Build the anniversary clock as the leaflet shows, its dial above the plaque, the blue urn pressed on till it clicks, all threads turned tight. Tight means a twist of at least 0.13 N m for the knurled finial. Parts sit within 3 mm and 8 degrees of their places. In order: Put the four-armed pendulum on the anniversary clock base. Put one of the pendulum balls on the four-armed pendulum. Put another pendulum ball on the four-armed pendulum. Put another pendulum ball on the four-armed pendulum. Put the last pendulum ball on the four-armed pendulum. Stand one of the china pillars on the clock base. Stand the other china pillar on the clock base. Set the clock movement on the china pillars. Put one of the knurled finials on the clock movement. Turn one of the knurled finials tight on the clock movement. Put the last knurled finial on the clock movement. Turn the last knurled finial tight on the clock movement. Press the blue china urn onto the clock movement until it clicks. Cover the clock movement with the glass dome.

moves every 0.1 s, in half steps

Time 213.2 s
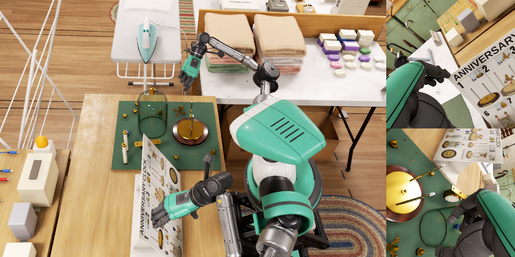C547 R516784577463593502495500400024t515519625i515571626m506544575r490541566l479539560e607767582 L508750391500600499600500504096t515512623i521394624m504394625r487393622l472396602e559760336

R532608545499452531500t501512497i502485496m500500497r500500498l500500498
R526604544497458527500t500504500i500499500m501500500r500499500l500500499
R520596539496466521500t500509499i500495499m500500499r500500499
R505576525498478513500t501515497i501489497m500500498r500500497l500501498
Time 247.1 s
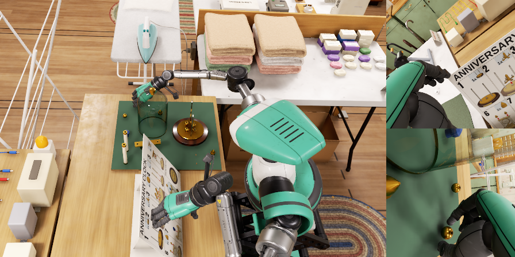C547 R458828589453584527440492421016t514525624i515568626m506543574r490540566l479539560e574773581 L508750391500600499600500504096t515512623i521394624m504394625r487393622l472396602e559760336

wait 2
R499504502t502499501
hold
R495502504
R492500504t501503500i500497500
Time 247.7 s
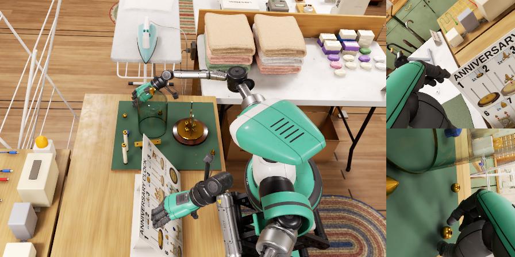C547 R457828589453584527440492421016t515525625i515568626m506543574r490540566l479539560e573773581 L508750390500600499600500504096t515512623i521394624m504394625r487393622l472396602e559760336

R492502504t500506500i500494500
R498504503t500507500
Rt500506500i500494500
R500504500t501506500i501494500
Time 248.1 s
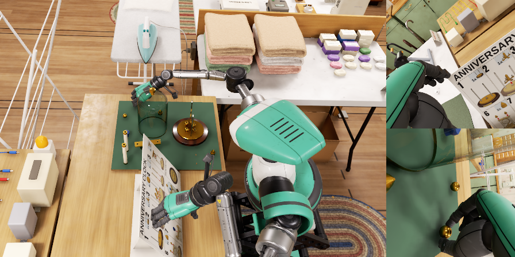C547 R457828590453584527440492421008t514530625i515563626m506543574r490540566l479539560e572774581 L508750391500600499600500504096t515512623i521394624m504394625r487393622l472396602e559760336

Rt501503499i501497499
Rt501507498i501494498m500500499r500500499l500500499
Rt501509497i501493497m500500497r500500497l501500497
Rt501510497i501492498
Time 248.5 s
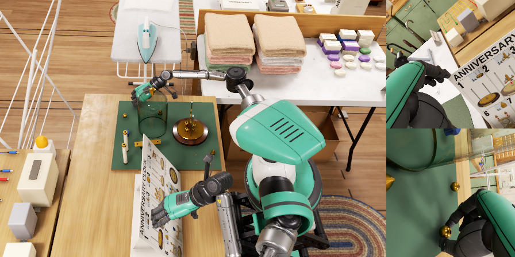C547 R456828590453584527440492421006t514531625i516561625m506544572r490540564l479539558e572774581 L508750391500600499600500504096t515512623i521394624m504394625r487393622l472396602e559760336

Rm500500497r500500497
Rm500500497r500500497l500500498
R502500501m500500497l500500498
R503482502m500500497r500500497l500500498
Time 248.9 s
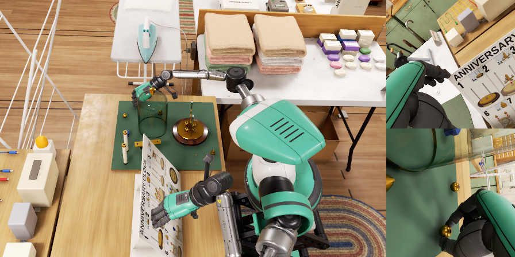C547 R457828590453584527440492421005t514532624i516561626m506544569r490540561l479539555e572774581 L508750391500600499600500504096t515512623i521394624m504394625r487393622l472396602e559760336

R507462504m500500497r500501498l501501498
R526454512502496501500t501505499m500500497r500501498
R548456518499494502500t500502500m500500497l500501498
R572458519499492502500t500501500m500501498r500501499
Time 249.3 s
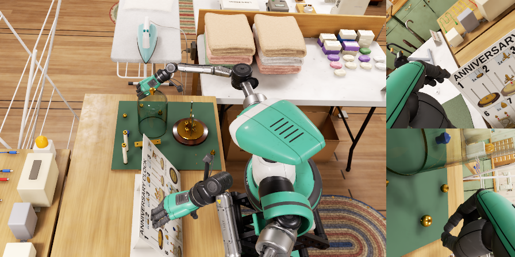C547 R464818592451583526442491419000t515540623i517554624m506544565r490541559l479540553e578770582 L508750391500600499600500504096t515512623i521394624m504394625r487393622l472396602e559760336

R589458518499488502500t499498502i499501502m500500509r500500507l500499506e578470509
R598458512499484502500t500499502e584474503
R598458505499484502500t500500501i500499501
R596454496499484502500t500504501i501495500
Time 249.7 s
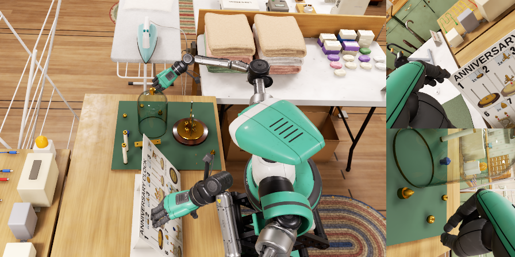C547 R484808594447582521451491413000t515539624i516554626m506544574r490540566l479539559e596764583 L508750391500600499600500504096t515512623i521394624m504394625r487393622l472396602e558760337

R579468492498486499500t500502500i500497500
R539486495498492499500t501505498i501494498m500500499r500500499l500500499
Rt501509497i502490497m500500497r500500497l500500497
Ri501492498
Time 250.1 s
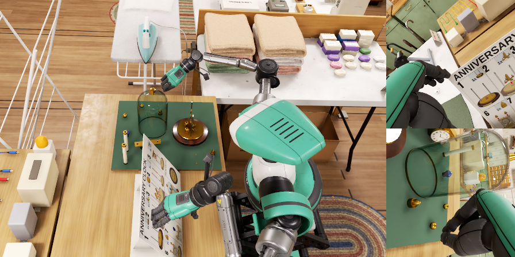C547 R491805592446583518456490411000t515539625i517550625m506544573r490541564l479539558e605761582 L508750391500600499600500504096t515512623i521394624m504394625r487393622l472396602e558760337

R501502503t500506499i500498499m500500497r500500497
Rt500505499i500499500m500500498
R502502501t500504499i500501500m500500499r500500501l500500501
Rt500503499m500500502r500500502l500500502
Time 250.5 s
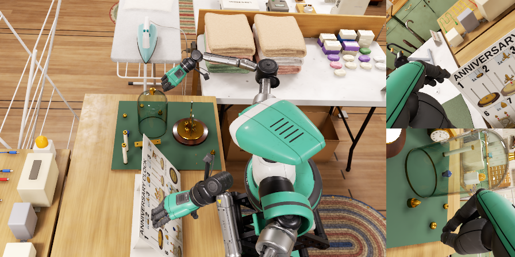C547 R492805592447583518456490411000t515539625i517551625m506544571r490540563l479539557e605761582 L508750391500600499600500504096t515512623i521394624m504394625r487393622l472396602e558760337

Rt500504499i500499500r500500503
Ri500501500
Ri500499500m500500501
Rt501507498i501495498m500500499r500500499l500500499
R502502501m500500497r500500497l500500498
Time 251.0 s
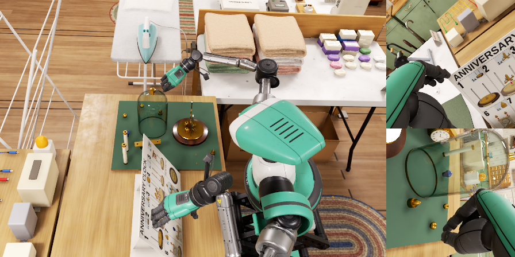C547 R492805592447583518456490411000t515541625i517553626m506544573r490540565l478539558e605761582 L508750391500600499600500504096t515512623i521394624m504394625r487393622l472396602e558760337

R507492500
R517480497m500500497r500500498l501501498
R514482497r500501498
Rt501505498
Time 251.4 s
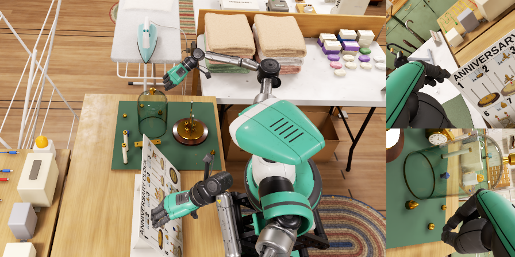C547 R493802592447583518456490411000t515541625i517552626m506544569r490540562l479540556e607761581 L508750391500600499600500504096t515512623i521394624m504394625r487393622l472396602e558760337

R502502501i501495499m500500499l500500499
hold
Rt500504498i501495498
hold
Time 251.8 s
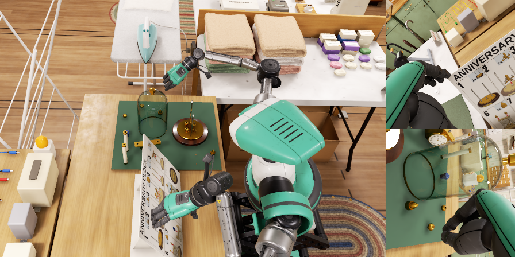C547 R494802591447583518456490411000t515541624i517552626m506544568r491541561l479540555e607761581 L508750391500600499600500504096t515512623i521394624m504394625r487393622l472396602e558760337

R502502497i500497498 B500498500
R500502493t500503499i500501500m500500501r499500501l500500501 B500496500
R501504491m500500502r499500502l500500502 B500494500
R501504488m500500503r500499502 B500493500
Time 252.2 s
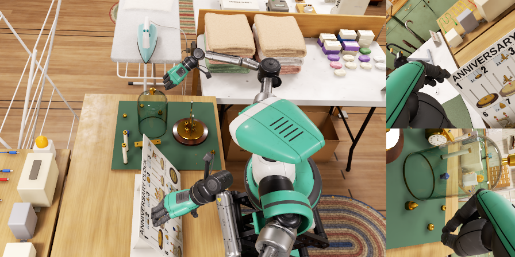C547 R494801591447583518456491411000t514539624i518550625m506544569r490541562l478540556e607760582 L508750392500600499600500504096t515512623i521394624m504394625r487393622l472396602e558760338

R499502483r500499502 B500491500
R500502478m500500502l501499501 B499490500
R501502477r500500501 B499489500
R502502475 B500488500
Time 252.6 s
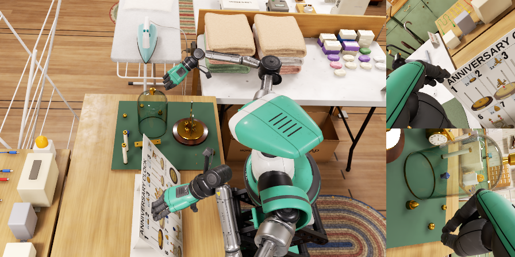C547 R494802592447583518456490411000t514539624i518550625m506544572r490540564l479539557e609760587 L508750397500600499600500504096t515512623i521394624m504394625r487393622l472396602e558760343

R502502472 B500487501
R500504471 B500486500
R499502468i500502500 B500485500
R501500469 B500484500
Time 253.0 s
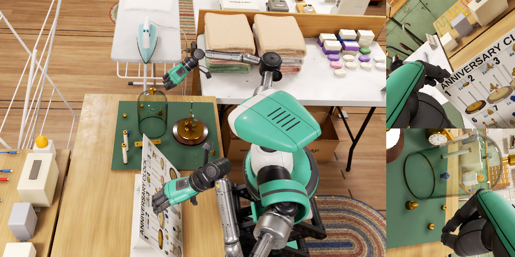C547 R494802591447583518456491411000t514539624i518550625m506544572r490540564l479539558e610759592 L508750403500600499600500504096t515512623i521394624m504394625r487393622l472396602e558760349

R499502468 B499484500
R500502467t500503499 B499484500
R502502468 B499483500
R502502468 B500483500
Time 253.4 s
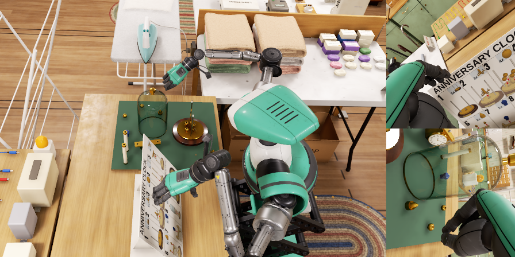C547 R494801591447583518456491411000t514539624i518550625m506544572r490540564l479539558e611758599 L508750410500600499600500504096t515512623i521394624m504394625r487393622l472396602e558760356

R501502469 B500484500
R498502470 B500485500
R500502471 B499486500
R502500472 B499487500
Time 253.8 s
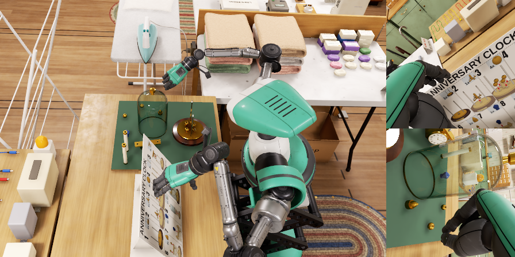C547 R494802592447583518456491411000t514539624i518550625m506544572r490540564l479539558e611757605 L507750417500600499600500504096t515512623i521394624m504394625r487393622l472396602e558760363

R502500475 B500488500
R500502478 B500489500
R499504480 B500491499
R499502483 B500492499
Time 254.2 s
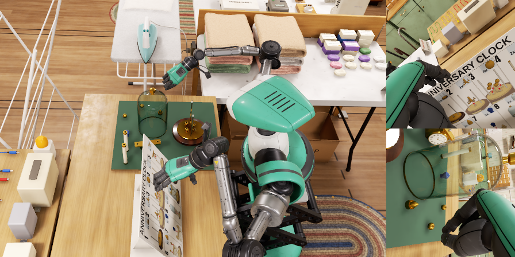C547 R494802592447583518456490411000t514539624i518550625m506544572r490540564l479539558e611756610 L507750421500600499600500504096t515512623i521394624m504394625r487393622l472396602e558760367

R502500487 B500494500
R501500491 B500495501
R502502494
B500499500
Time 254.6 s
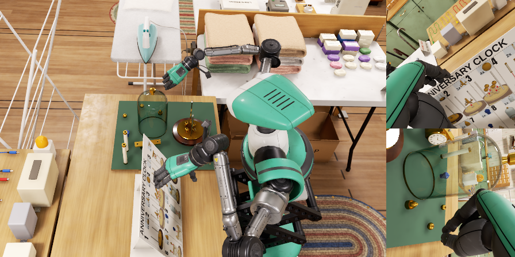C547 R494801592447583518456490411000t514539624i518550625m506544572r490540564l479539558e611755612 L507750424500600499600500504096t515512623i521394624m504394625r487393622l472396602e558760369

hold
hold
R500500500
hold
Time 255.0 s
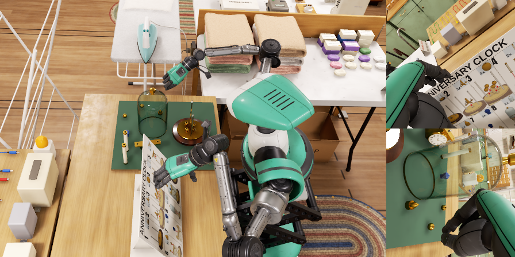C547 R494802592447583518456490411000t514539624i518550625m506544572r490540564l479539558e611755612 L507750424500600499600500504096t515512623i521394624m504394625r487393622l472396602e558760369

hold
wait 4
E505504
E526518
E554538
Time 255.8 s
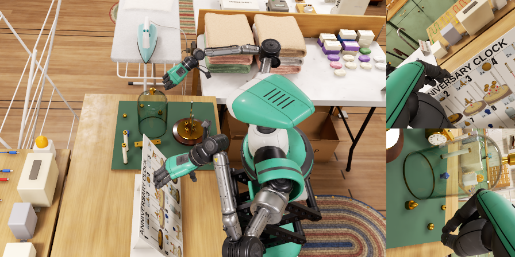C547 R494801592447583518456490411000t514539624i518550625m506544572r490540564l479539558e611755612 L507750424500600499600500504096t515512623i521394624m504394625r487393622l472396602e558760369

E577554
E580557
E560543
hold
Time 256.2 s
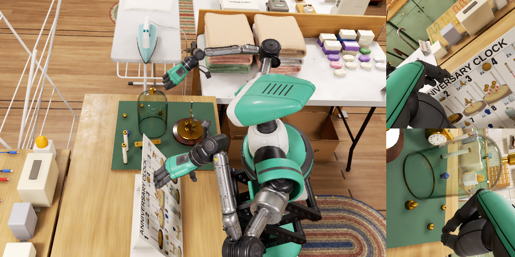C547 R494801592447583518456490411000t514539624i518550625m506544572r490540564l479539558e611755612 L507750424500600499600500504096t515512623i521394624m504394625r487393622l472396602e558760369

hold
hold
hold
hold
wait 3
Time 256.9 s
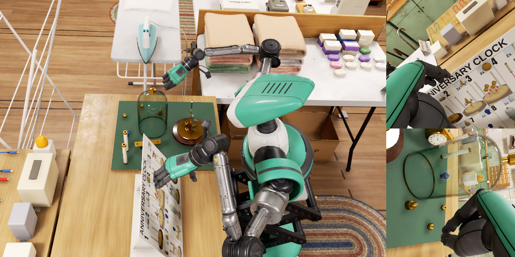C547 R494801592447583518456490411000t514539624i518550625m506544572r490540564l479539558e611755612 L507750424500600499600500504096t515512623i521394624m504394625r487393622l472396602e558760369

R498490497499498496500i500502500
R490480492495496489500t500497499i499508501m500500501r500500501l500500501
R468488493492496481500t500487500i498519503m500500502r500500502
R446504496491494472500t500483500i498522501l500500502
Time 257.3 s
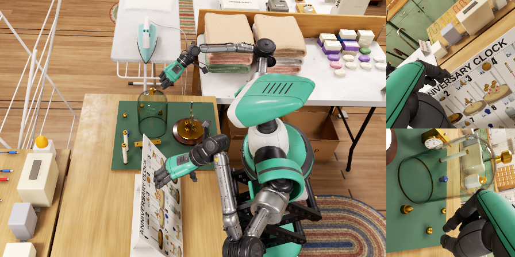C547 R490799590455589513457491410004t514532624i517558627m506544573r490540565l479539558e605756614 L508749424500600499600501504096t515512623i521394624m504394625r487393622l472396602e558760369

R426518497489492462500t500486500i498517500
R412528499485490452500t500493500i499509498m500500501
R415534500484490448500t500499500i499503499
R421536498485492450500t501501500
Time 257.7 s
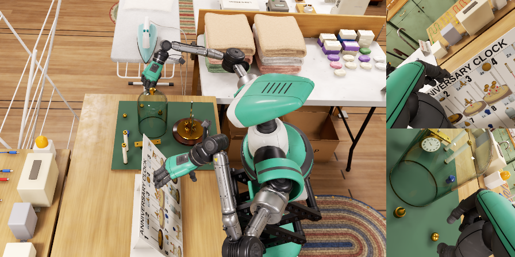C547 R473805590489599500462495408020t514522624i515571626m506544574r490540566l479539560e571772614 L507750424500600499600500504096t515512623i521394624m504394625r487393622l472396602e558760369

R430532497490494456500
R441532494494494466500
R451534495495494472500t500501500
R468536495497496478500
